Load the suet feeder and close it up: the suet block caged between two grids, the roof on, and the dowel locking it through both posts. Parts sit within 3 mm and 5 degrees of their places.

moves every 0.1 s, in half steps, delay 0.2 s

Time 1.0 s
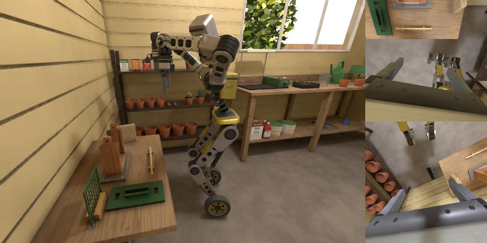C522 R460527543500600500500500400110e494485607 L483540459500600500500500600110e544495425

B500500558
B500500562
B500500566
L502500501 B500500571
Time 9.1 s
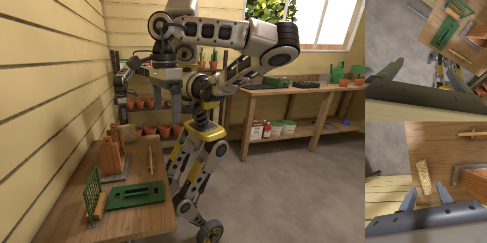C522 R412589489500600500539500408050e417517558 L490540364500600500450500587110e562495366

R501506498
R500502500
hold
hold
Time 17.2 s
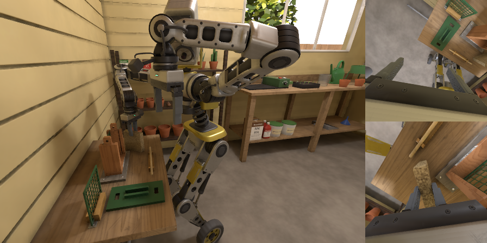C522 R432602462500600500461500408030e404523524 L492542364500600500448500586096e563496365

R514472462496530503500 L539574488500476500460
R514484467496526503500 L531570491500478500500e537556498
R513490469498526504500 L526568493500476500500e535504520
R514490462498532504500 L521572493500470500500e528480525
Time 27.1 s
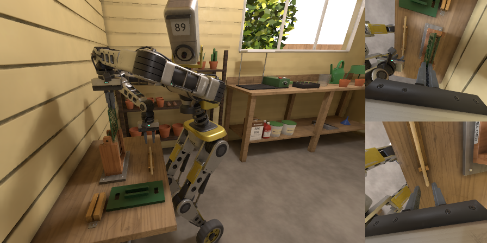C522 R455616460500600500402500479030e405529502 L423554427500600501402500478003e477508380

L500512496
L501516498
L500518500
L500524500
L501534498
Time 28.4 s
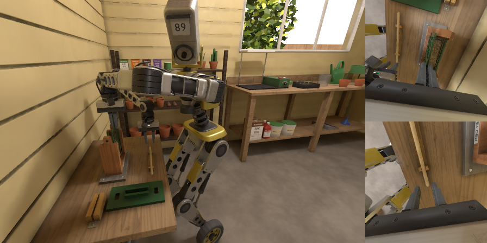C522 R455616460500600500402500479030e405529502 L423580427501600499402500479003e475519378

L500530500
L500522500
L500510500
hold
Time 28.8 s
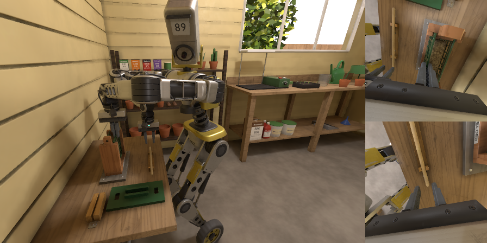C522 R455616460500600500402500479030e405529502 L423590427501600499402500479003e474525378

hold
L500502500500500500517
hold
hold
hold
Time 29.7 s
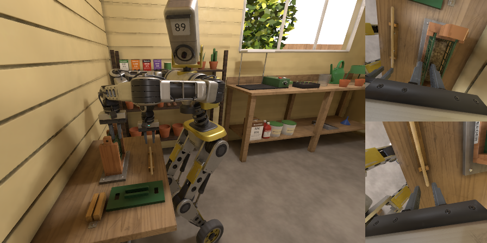C522 R455616460500600500402500479030e405529502 L423590427501600499402500479020e474525378

L538470463500532500527
L545484460500536500500e544488457
L546494458500538500500e546494458
L546498458501538498500e547496461
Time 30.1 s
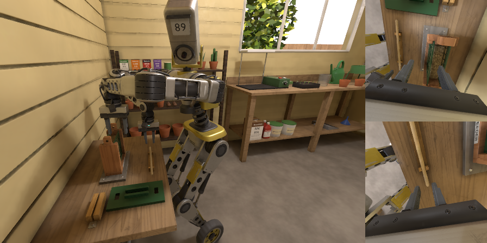C522 R455616460500600500402500479030e405529502 L429582422500600499400500494064e479521372

L545500460501538498500e545504464
L543504459500538500500e546504467
L539508459500538500500e548510466
L537512458500538500500e546512471
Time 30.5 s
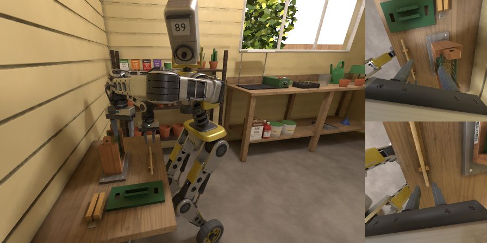C522 R455616460500600500402500479030e405529502 L437582414500600500402500519064e490521363

L534518459499538497500
L531522460499538497500
L527526460500538500500
L525530459500538500500
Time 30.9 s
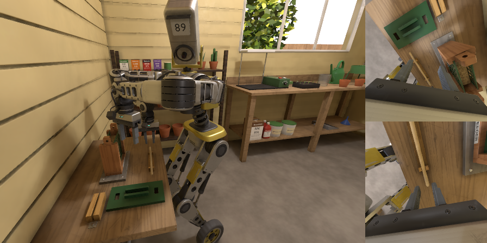C522 R455616460500600500402500479030e405529502 L447584404500600500413500549064e500523356

L523536458500538500500
L521538459500538500500
L518540460500538500500
L518542460498538499500
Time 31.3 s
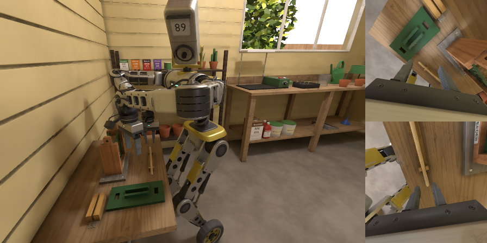C522 R455616460500600500402500479030e405529502 L452590396500600500428500570064e509527352

L518544460498538499500
L516544459500540500500
L516548459501538498500e524512496
L514552462500534500500
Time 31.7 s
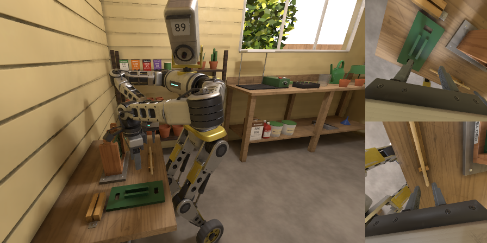C522 R455616460500600500402500479030e405529502 L456600386500600500455500589064e517532350

L511550474500526500500
L506542487
L502528496500504500500
L498514499
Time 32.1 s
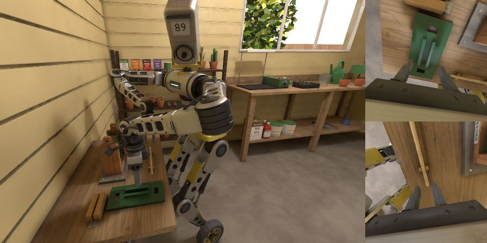C522 R455616460500600500402500479030e405529502 L459611379500600500478500598064e522535349

L500506500
hold
hold
hold
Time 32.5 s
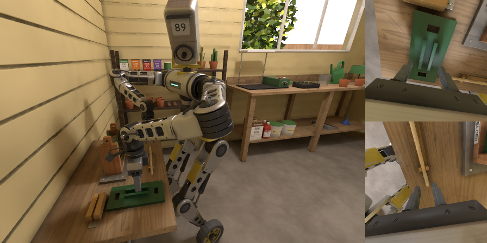C522 R455616460500600500402500479030e405529502 L460615378500600500480500598064e521537349

L500514500
L500532500
L500542500
L500540500
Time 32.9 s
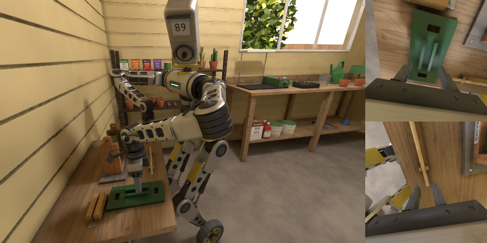C522 R455616460500600500402500479030e405529502 L460617378500600500480500598064e521538349

L498532499
L498524499
L500512500
hold
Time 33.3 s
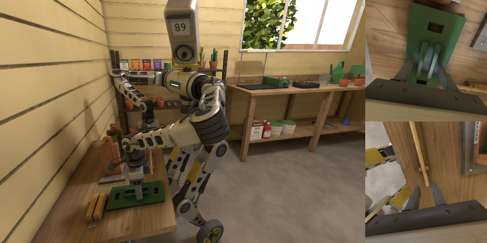C522 R455616460500600500402500479030e405529502 L460625378500600500480500598064e519541349

hold
L500500500500500500460
L500500500500500500460
L500500500500500500460
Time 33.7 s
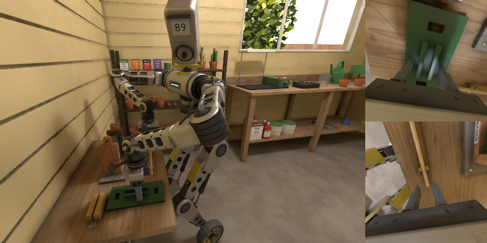C522 R455616460500600500402500479030e405529502 L460626378500600500480500598064e519542350

L500500500500500500490
L500500500500500500490
L500500500500500500490
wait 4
L502480501
L502458501500498500500e509474496
L497430505499490502500
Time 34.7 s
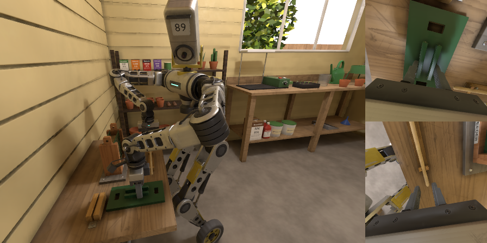C522 R455616460500600500402500479030e405529502 L460626378500600500480500598039e519542350

L494412513500482500500
L488408519500474500500
L483416521500466500500
L479424523501464498500
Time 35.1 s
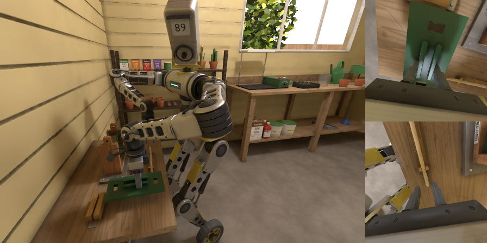C522 R455616460500600500402500479030e405529502 L459612379500600500473500596039e521536349

L479428525501462498500
L479428523500462500500e473464509
L479428523500462500500
L476434526500462500500
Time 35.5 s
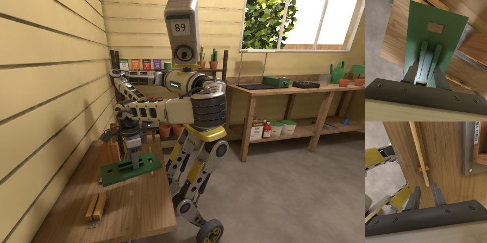C522 R455616460500600500402500479030e405529502 L455595384501600500448500586039e517530350

L474440529500462500500
L470444532500464500500
L469450536499464502500
L466458541499462502500
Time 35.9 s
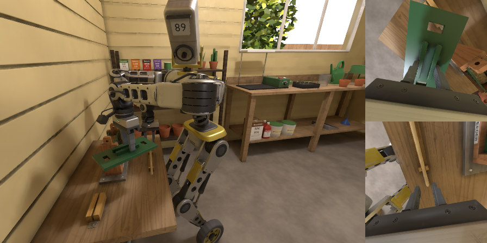C522 R455616460500600500402500479030e405529502 L450580390501600500426500567039e511523352

L462464544500462500500
L459470546502462501500e451472531
L457474550502462501500
L453482553500462500500
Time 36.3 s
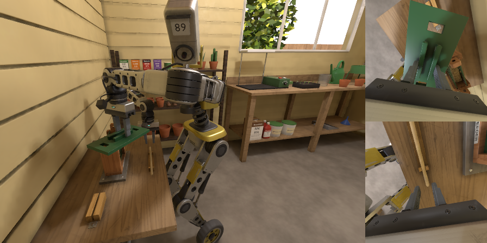C522 R455616460500600500402500479030e405529502 L443571399501600500410501544039e501518357

L450488555500462500500
L449490557499462502500
L451490558499464502500
L451494558500464500500
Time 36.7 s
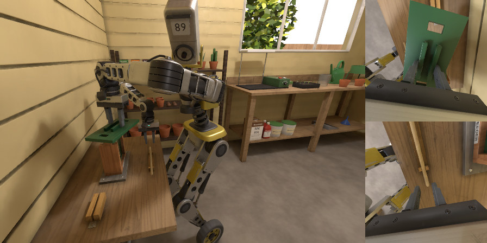C522 R455616460500600500402500479030e405529502 L432567410501600501401501516039e489513366

L452498556502464501500e454490555
L460512545501472503500
L473522531499480502500
L488528514500490500500
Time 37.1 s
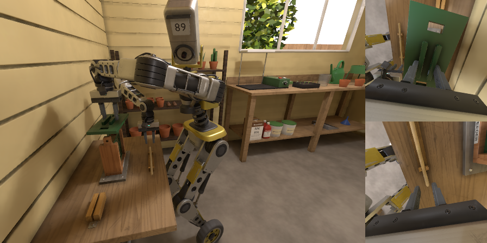C522 R455616460500600500402500479030e405529502 L423565421501600501400501491039e478511378

L496524503
L501520498
L500518500
L500510500
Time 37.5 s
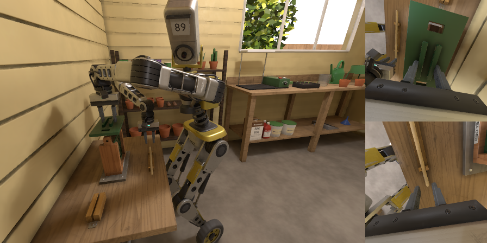C522 R455616460500600500402500479030e405529502 L418571427500600501402500479039e474513382

L500502500
hold
hold
L500502500
L499506502
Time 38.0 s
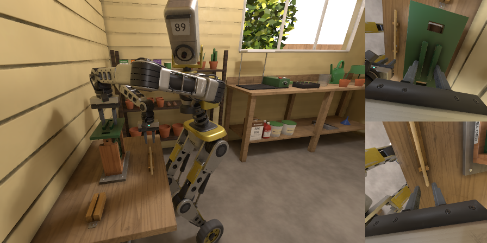C522 R455616460500600500402500479030e405529502 L418573427500600501402500479039e474515381

L497508501
L497510501
L500510500
L500510500
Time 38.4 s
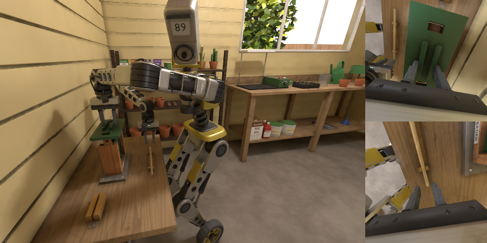C522 R455616460500600500402500479030e405529502 L417575427500600501402500479039e473515382

L501510498
L500512500
L500510500
L500510500
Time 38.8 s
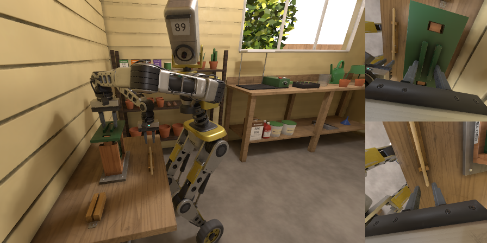C522 R455616460500600500402500479030e405529502 L418577427500600500402500479039e473517381

L500510500
L500510500
L500510500
L500510500
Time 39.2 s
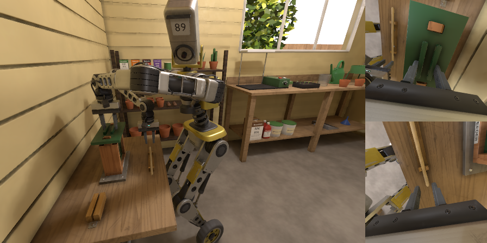C522 R455616460500600500402500479030e405529502 L418580427500600501402500479039e473518381

L500508500
L500508500
L500510500
L500510500
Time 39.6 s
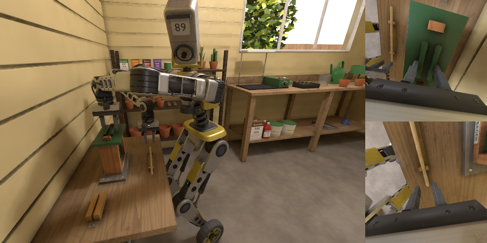C522 R455616460500600500402500479030e405529502 L418582427500600501402500479039e473519381

L500508500
hold
hold
L500502500500500500517
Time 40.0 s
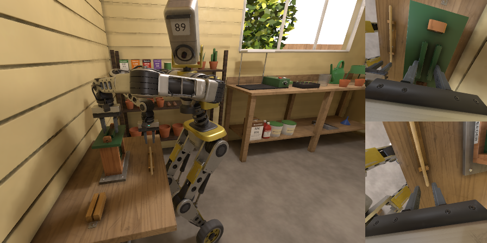C522 R455616460500600500402500479030e405529502 L418584427500600501402500479039e472520381

hold
hold
hold
R500508500 L500490500
R498522499 L501472498
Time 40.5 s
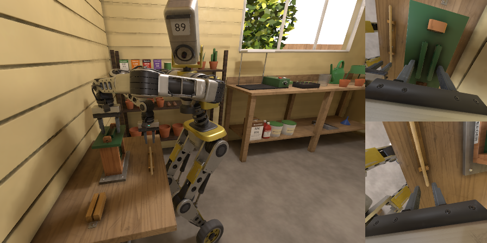C522 R455616460500600500402500479030e405529502 L418584427500600501402500479056e472520381

R498532499 L510454485e513470491
R498536499 L523444462
R498534499 L539446439
R500526500 L549456424
